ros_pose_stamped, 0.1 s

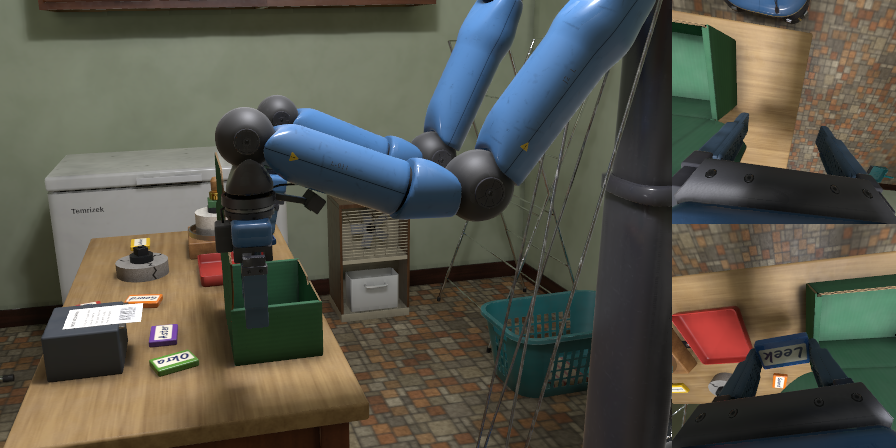R 567 -159 984, 19 -4 -98, -13 99 -7, 65. L 598 221 1000, 0 0 -100, 0 100 0, 94. Base. Camera 628 1088 1351, -16 -95 -27, -99 17 -2
right_pose: {position: {x: 0.5674, y: -0.1592, z: 0.9843}, orientation: {x: -0.070, y: 0.993, z: -0.029, w: 0.091}}
right_gripper: {position: 0.0649}
left_pose: {position: {x: 0.5980, y: 0.2207, z: 0.9996}, orientation: {x: 0.000, y: 1.000, z: 0.000, w: 0.000}}
left_gripper: {position: 0.0940}
base: {forward: 0.0000, left: 0.0000, turn_left: 0.000}

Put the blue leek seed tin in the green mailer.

right_pose: {position: {x: 0.5758, y: -0.1142, z: 1.0129}, orientation: {x: -0.075, y: 0.992, z: -0.044, w: 0.090}}
right_gripper: {position: 0.0551}
left_pose: {position: {x: 0.5986, y: 0.2207, z: 0.9989}, orientation: {x: 0.000, y: 1.000, z: 0.000, w: 0.000}}
